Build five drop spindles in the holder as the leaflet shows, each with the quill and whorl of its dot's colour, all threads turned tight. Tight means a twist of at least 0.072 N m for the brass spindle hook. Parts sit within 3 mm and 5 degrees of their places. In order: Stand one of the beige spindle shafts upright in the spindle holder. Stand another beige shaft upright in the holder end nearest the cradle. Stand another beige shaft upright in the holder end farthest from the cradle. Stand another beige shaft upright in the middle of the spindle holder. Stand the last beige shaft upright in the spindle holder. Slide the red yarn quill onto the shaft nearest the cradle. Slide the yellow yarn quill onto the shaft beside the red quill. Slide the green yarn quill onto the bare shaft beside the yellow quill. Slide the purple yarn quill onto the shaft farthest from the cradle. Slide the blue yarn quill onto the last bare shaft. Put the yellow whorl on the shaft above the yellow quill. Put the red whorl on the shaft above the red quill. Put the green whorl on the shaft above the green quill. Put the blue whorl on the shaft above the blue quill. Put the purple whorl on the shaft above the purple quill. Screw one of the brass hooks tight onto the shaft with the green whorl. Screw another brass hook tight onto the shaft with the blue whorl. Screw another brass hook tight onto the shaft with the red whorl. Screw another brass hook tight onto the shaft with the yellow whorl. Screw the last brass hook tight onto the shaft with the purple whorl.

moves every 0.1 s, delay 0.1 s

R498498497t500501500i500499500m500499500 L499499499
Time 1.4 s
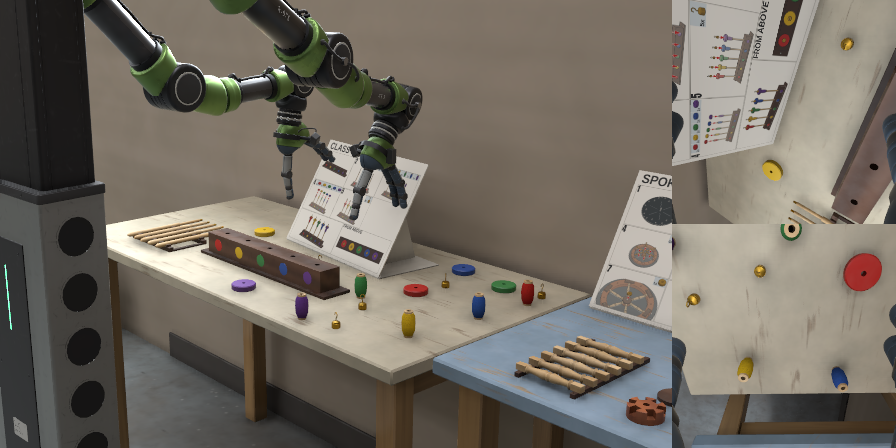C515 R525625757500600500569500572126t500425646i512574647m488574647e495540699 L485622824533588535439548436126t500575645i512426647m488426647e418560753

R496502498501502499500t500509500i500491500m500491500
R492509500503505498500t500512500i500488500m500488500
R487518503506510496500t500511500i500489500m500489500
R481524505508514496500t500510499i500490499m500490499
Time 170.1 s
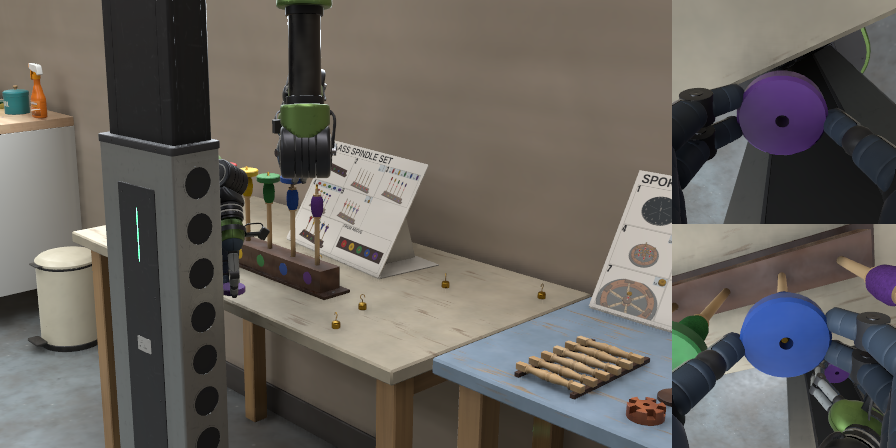C515 R476618802501600498554498416049t500467645i512534647m488533646e489585705 L446669754500600502521502402049t500533645i512468646m488467646e383582824

R499510499
R500506499
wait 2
Rt500511498i500490498m500491498
Rt500504500i500497500m500497500
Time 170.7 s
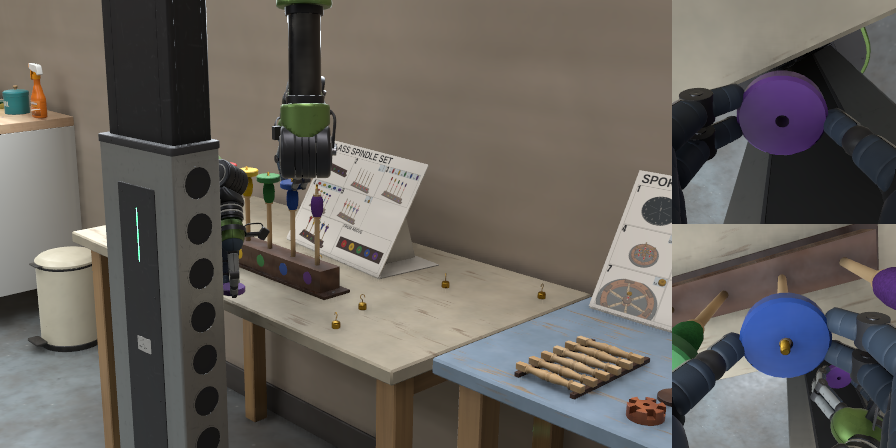C515 R476621802501600499554498416050t500467645i512534646m488533646e489585704 L446669753500600502521502402049t500533645i512468646m488467646e383582824

Rt500499500i500501500m500501500
Rt500498500i500502500m500502500
Rt500497500i500503500m500503500
Rt500496500i500504500m500504500
Rt500493500i500506500m500507500
hold
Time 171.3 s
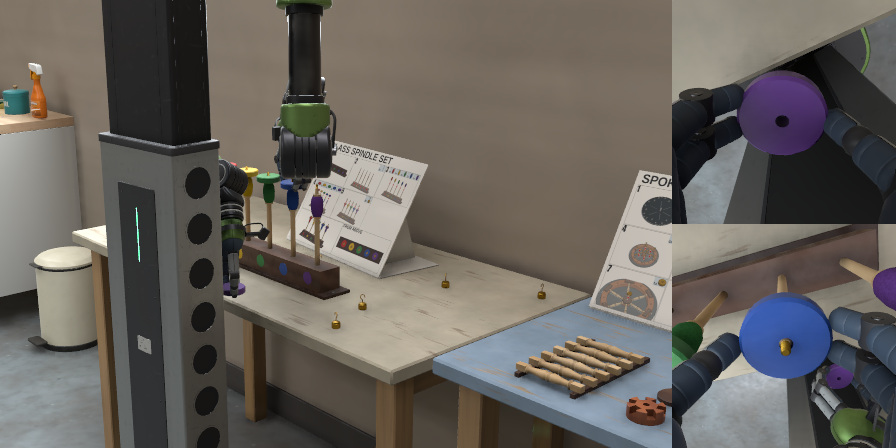C515 R476621802501600498554498416056t500463645i512537647m488536646e489585704 L446669754500600502521502402049t500533645i512468646m488467646e383582824

Rt500496501
hold
R500497500 L501498500
R500486500 L506489504
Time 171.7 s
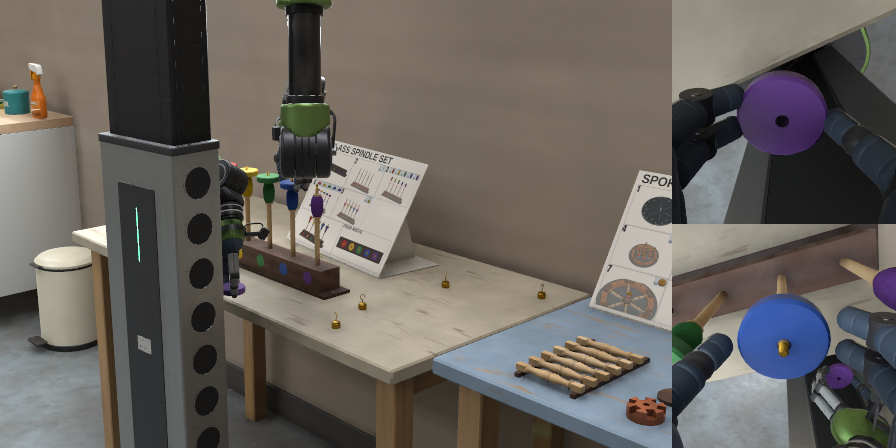C515 R476621802501600498554498416067t500457646i512542647m488541646e489585704 L446669754500600502521502402049t500533645i512468646m488467646e383582824

R502474499500501500500 L512478509
R516468497500505500500 L521465516
R534471493500511500500 L526456520
R551483489500516500500 L530450522
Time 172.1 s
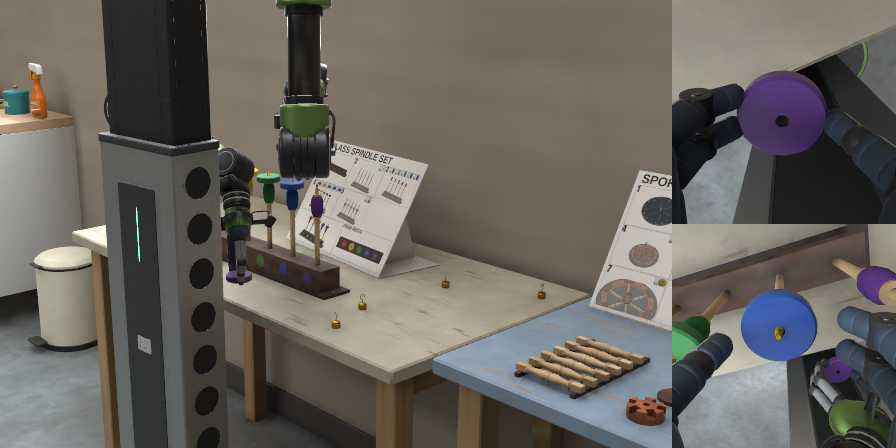C515 R479613801500600499551499414067t500457646i512542647m488541646e488585705 L450661757500600501521501402049t500533645i512468646m488467646e380581822

R560496486499519499500t500504500i500496500m500496500 L531447523
R563508485499520499500t500512500i500488500m500488500 L532447523
R564514484500521499500t500512500i500488500 L532447524
R564517484500521499500t500512500i500488500m500488500 L532447524
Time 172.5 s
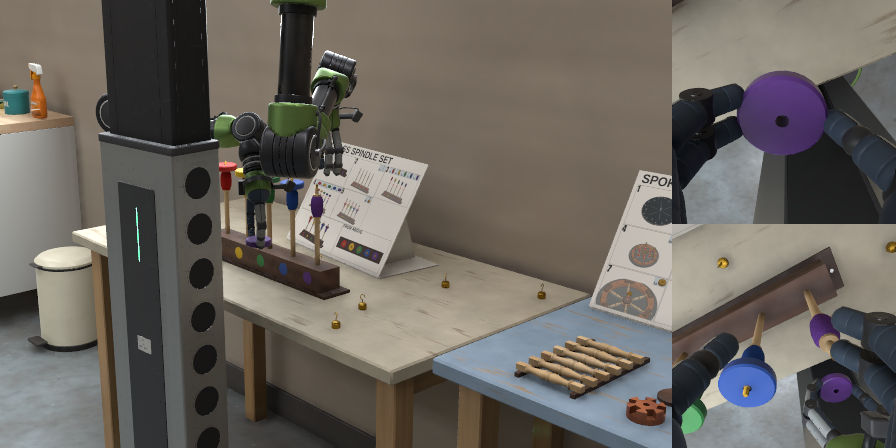C515 R499612797500600498531498405054t500464646i512536647m488535646e482585704 L461643765500600501521501402049t500533645i512468646m488467646e377582815

R564519484500521499500t500502499i500499500m500499500 L531447524
R563521485500520499500t500506498i500496499m500496499 L532447524
R563523485500520499500t500504500i500497500m500497500 L532449524
R563523485500520499500i500495500m500496500 L530454523
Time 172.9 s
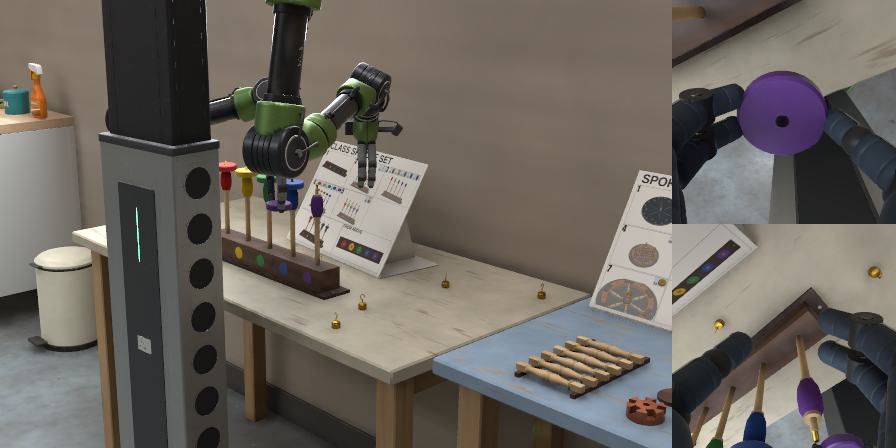C515 R521618792499600499507499400040t500472645i512529646m488529646e475585707 L472624774500600501521501402049t500533645i512468646m488467646e384585807

R562524484500521499500t500503501i500496501m500496501 L526462521
R562524484500521499500t500501500i500499500m500500501 L520476518
R561525484499521499500t500507498i500495499m500495499 L514489513
R561524485499520499500t500501500i500498500m500498500 L507497507
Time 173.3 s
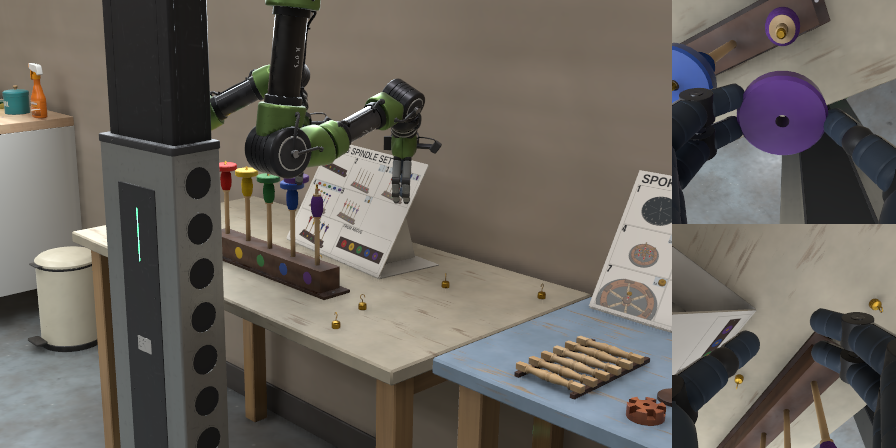C515 R543626787499600499482499402033t500475645i512525647m488526647e475586715 L481612781500600501521501402049t500533645i512468646m488467646e396587803

R561524485500520499500t500504499i500496499m500496499
R561525485500520499500t500497501i500500501m500500501
R561525484500520498500
R561526485499520498500
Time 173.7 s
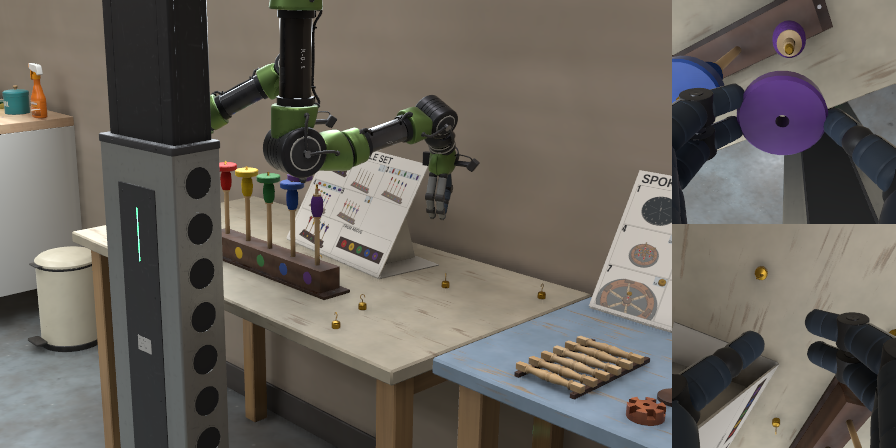C515 R565635782498600499459498409028t500478645i512522647m488523647e482587724 L482612783500600502521502402049t500533645i512468646m488467646e399587802

R561526485499520499500
R560526485500521499500
R560526485500520499500i500500499
R559527485500520499500
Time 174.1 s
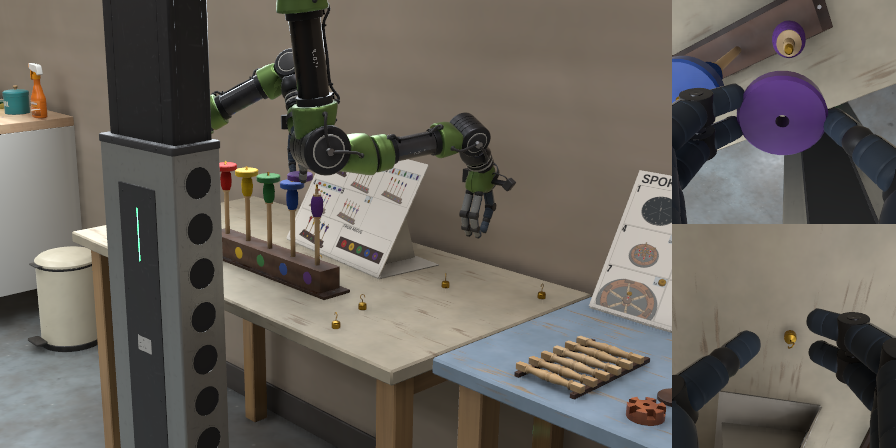C515 R586644777498600499438498422030t500476645i512523647m488523647e495587730 L482612783500600502521502402049t500533645i512468646m488467646e398587802

R559527485500520499500
R559528485499520499500
R558528486499519499500
R552528488499517499500
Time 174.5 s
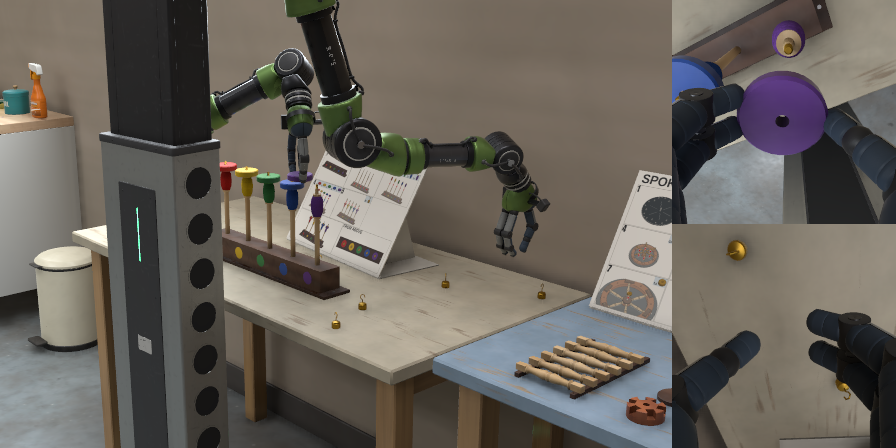C515 R607654772498600499421498439030t500476645i512523646m488523647e511585735 L482612783500600502521502402049t500533645i512468646m488467646e398587802

R544526490500515499500
R530523493500511499500
R518518496
R506511498500503499500
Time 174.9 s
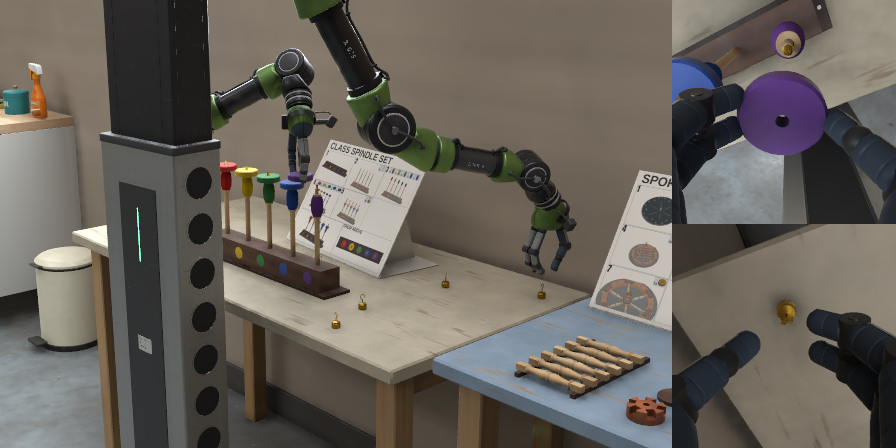C515 R622663769497600499412497453030t500476645i512523646m488523647e528578738 L483612783500600502521502402049t500533645i512468646m488467646e398587802

hold
R499500500
hold
hold
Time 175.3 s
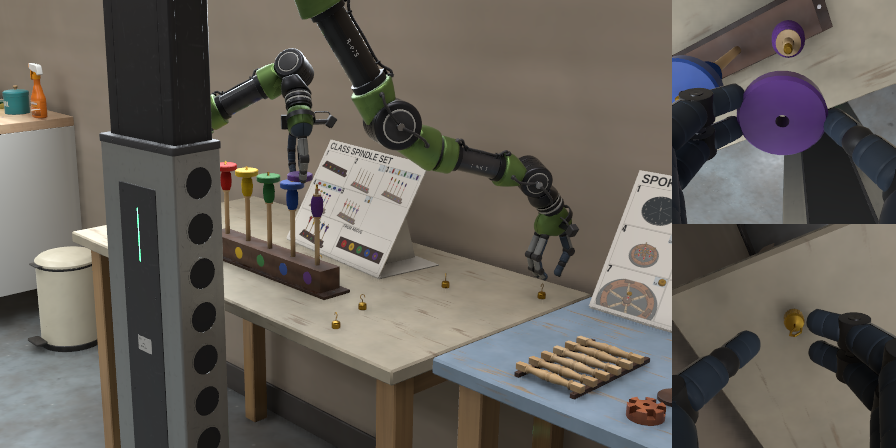C515 R623665768498600499411498454030t500476645i512523646m488523647e531576739 L482612783500600502521502402049t500533645i512468646m488467646e398587802

hold
R499499500
hold
R498498500 L498500501
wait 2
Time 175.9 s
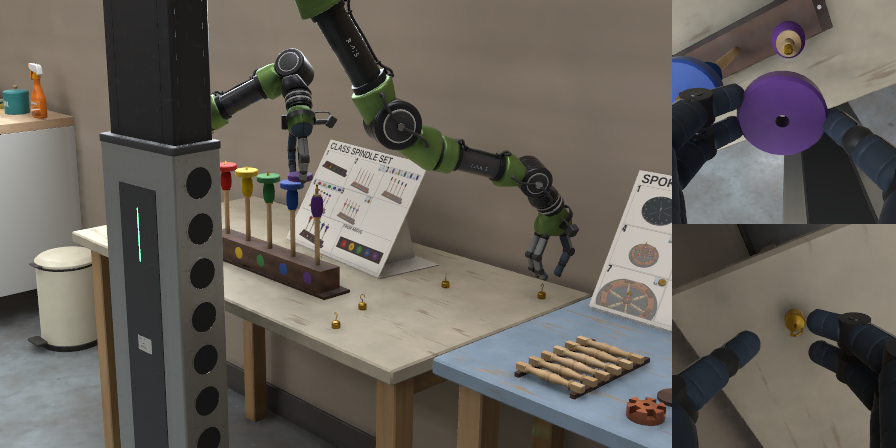C515 R623665768498600499411498454030t500476645i512523646m488523647e531576739 L482612783500600502521502402049t500533645i512468646m488467646e398587802

hold
R495508502 L508500501
R491518505 L517500503
R491527505 L524502505500499500500
R494529504t500504500i500497500m500495499 L524505505
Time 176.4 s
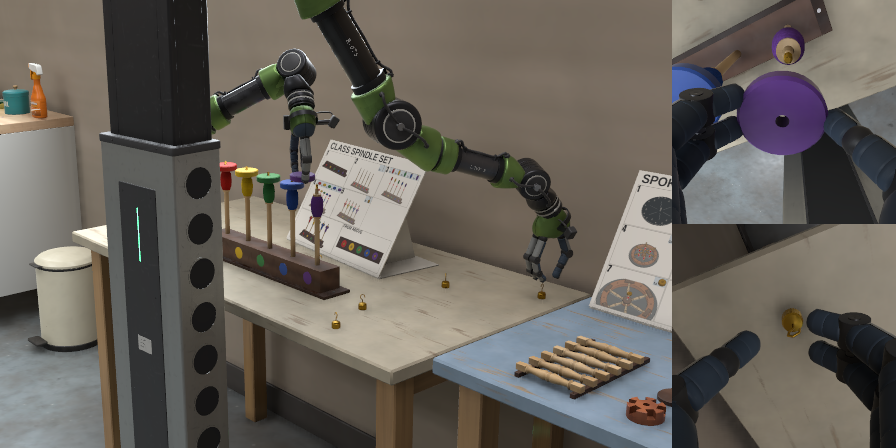C515 R622668769498600499411498454030t500476645i512523646m488523647e531576739 L485612783500600502521502402049t500533645i512468646m488467646e401588802

R496524502t500511500i500489500m500494499 L516508503
R497517501m500494500 L507510501
R497508500499500499500t500505500i500496500m500495500 L500511500
Rt500503500i500497500m500495500 L498512500
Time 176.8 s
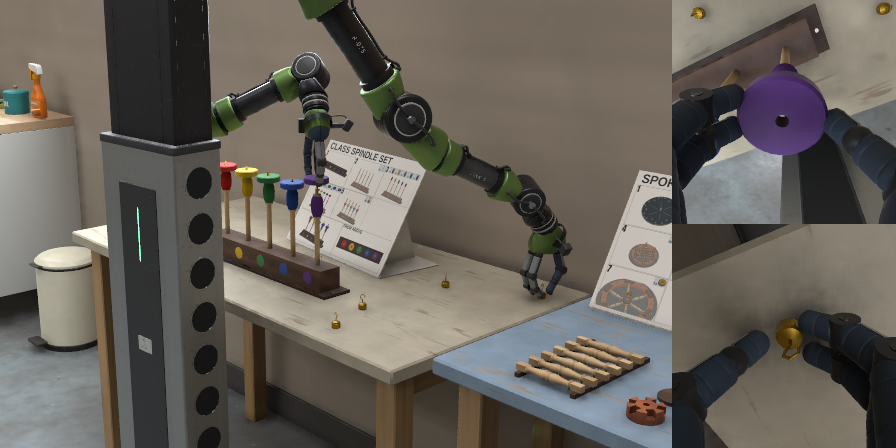C515 R620677770498600499411498454016t500484646i512516646m488519646e537573742 L492615785499600502522502402049t500533645i512468646m488467646e407588802

Rt500501500i500501500m500498500 L498514500
Rt500506498i500495499m500497499 L499514500
Rt500511495i500491497m500493497 L499510500t500486497
Rt500514494i500489496m500490496
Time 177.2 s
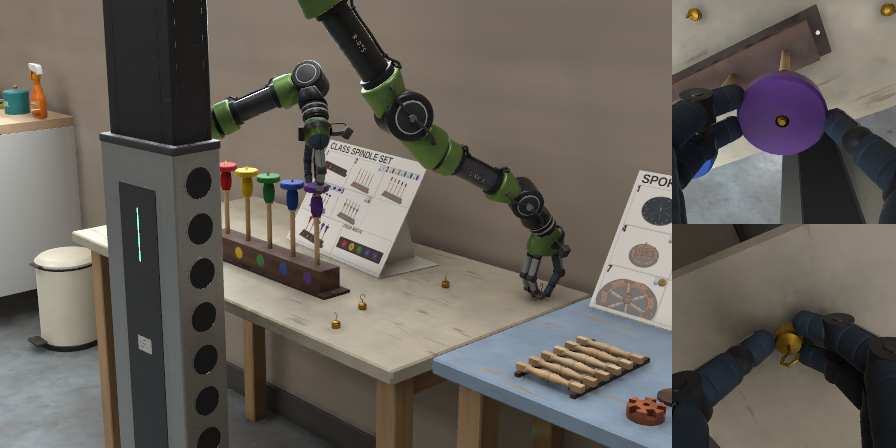C515 R620678770499600499411498454011t500486645i512514646m488515647e537572742 L492620785499600502522502402049t500533645i512468646m488467646e405588802

Rt500511495
hold
hold
hold
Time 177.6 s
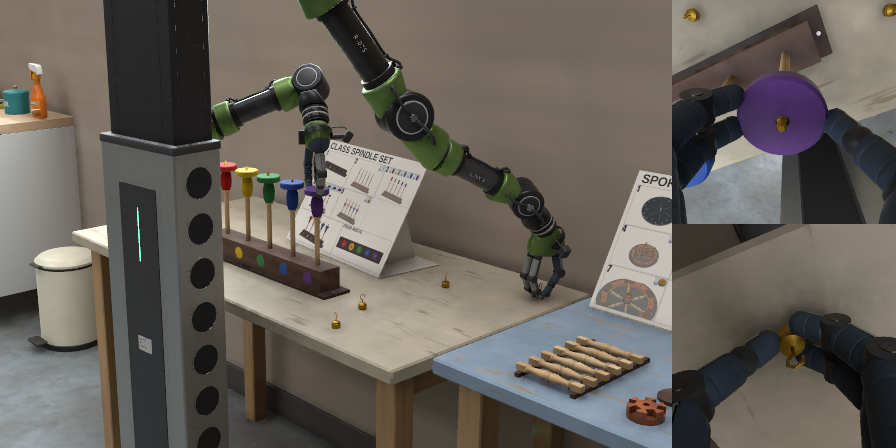C515 R620678770499600499411498454007t500489644i512512646m488514646e537572742 L492621785499600502522502402049t500533645i512468646m488467646e405588802

Rt500509497
hold
hold
R499486500 Lt500493499i500505499m500507498
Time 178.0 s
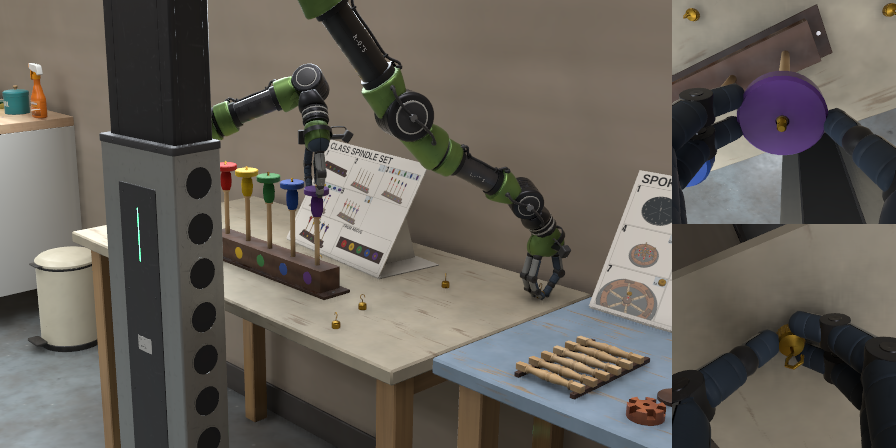C515 R620678770499600499411498454007t500489644i512512646m488514646e537572742 L492621785499600502522502402049t500533645i512468646m488467646e405588802

R498475501500498500500t500508496i500493497m500492497 Lt500499500i500501500m500501500
R493468505500493500500t500507497m500493497 Lt500501500i500498500m500499500
R488471510501487500500i500494498 Lt500502500i500497500m500497500
R484479515501482499500 Lt500503500i500496500m500496500
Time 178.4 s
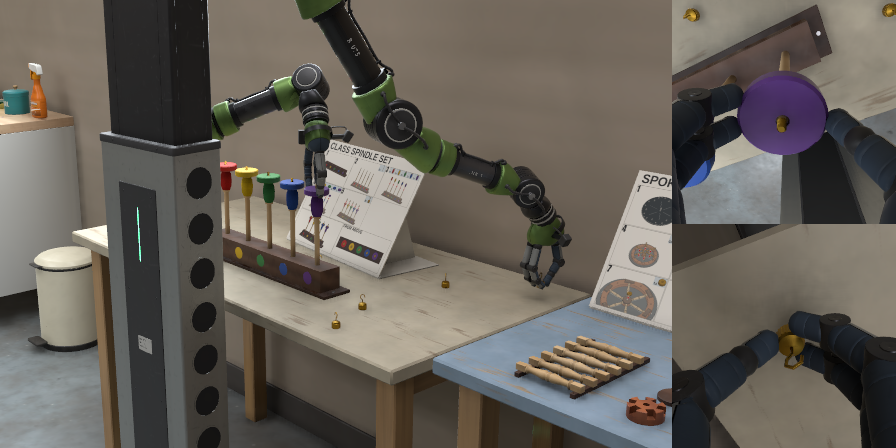C515 R619671771499600499413498450007t500489644i512512646m488514646e531576740 L492621785499600502522502402052t500535645i512466646m488465646e405588802

R483488517501479499500t500508497i500493497 L498497500t500507500i500493500m500493500
R483494518500478499500m500492497 L499486500t500507500
R482498518500478499500 L499474500500500499500i500495500
R482499518500478499500 L498471500499500492500
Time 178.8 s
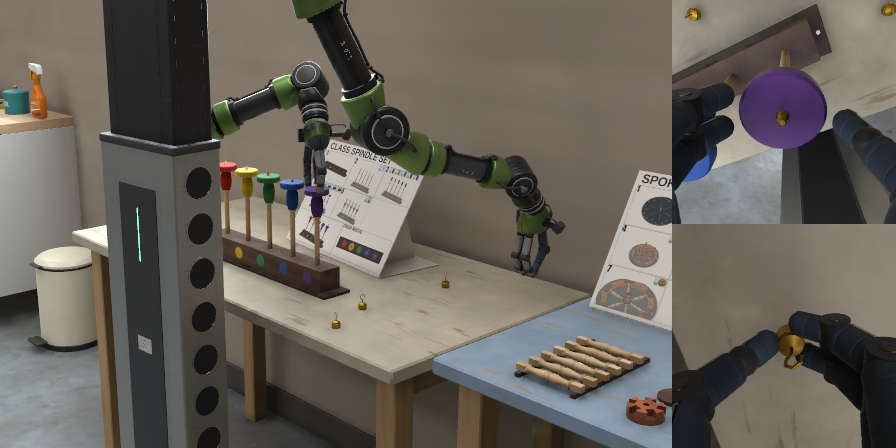C515 R614667777500600499428499431007t500489644i512512646m488514646e525579739 L491618785500600502522502402065t500542645i512460646m488459646e405588802

R482500518501478500500 L497476500497500485500
R482500518501478500500 L496484500496500481500
R482499518501478499500 L496488501496500481500t500495500i500504500m500504500
R483500516500481499500 L496492501497500485500t500488500i500512500m500512500
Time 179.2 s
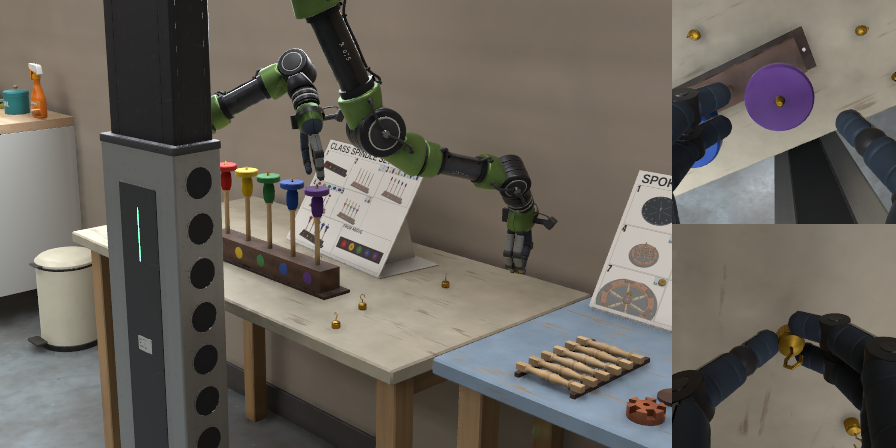C515 R608667783501600499449500414007t500489644i512512646m488514646e523580740 L491610785516599499521495402067t500543645i512458646m488458646e399587802

R487500513500484499500 L498494501498500489500t500488500i500512500
R490500510500488500500 L499497500499500494500t500488500i500512500m500512500
R493500507500491500500 Lt500489500i500511500m500511500
L499499499500500499500t500497500i500503500m500502500
